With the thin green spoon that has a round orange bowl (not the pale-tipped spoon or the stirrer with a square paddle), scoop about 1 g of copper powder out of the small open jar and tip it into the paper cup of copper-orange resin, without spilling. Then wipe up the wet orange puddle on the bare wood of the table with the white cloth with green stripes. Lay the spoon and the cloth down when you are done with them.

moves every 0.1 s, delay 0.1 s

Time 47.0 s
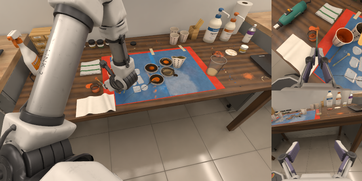C550 R648641295476521595597512522096e644557219 L466632372449571549569500572006e479517336

L525497521
L525499523
L525500523
L524499522499500498500
L521497519497501496500
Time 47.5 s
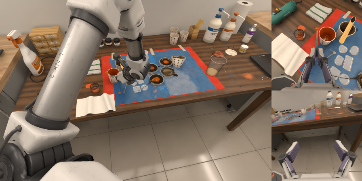C550 R647642295476521595597512522096e644557218 L479631384449571548569501573006e489519334

L513492515492501491500
L504489511487500486500
L496486509483500482500
L492485508481500480500
L490484509480500479500
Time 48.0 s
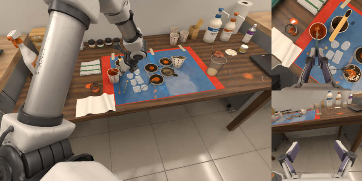C550 R647641295475521595597512523096e644557218 L482625390469591528569501572006e468513337

L489485510480500479500
L487487510480500480500
L486488511480500479500
L486490512480501479500
L485492513480501479500
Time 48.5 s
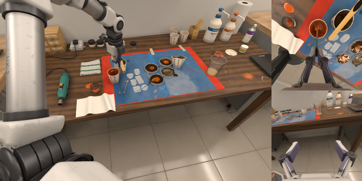C550 R648641295475521595597511523096e645557219 L476619396506600493569501572006e439520343

L484495514480500479500
L484497514480500479500
L484499514480500480500
L485501513482501482500
L489502509487501486500
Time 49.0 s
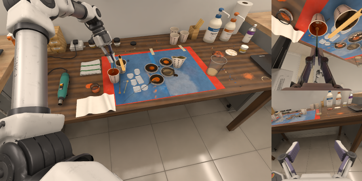C550 R648641295476521595597511522096e645557218 L468617404540583461569501572006e434540353

L493502505491500490500
L497501500495500496500
hold
hold
L501500498500500500500
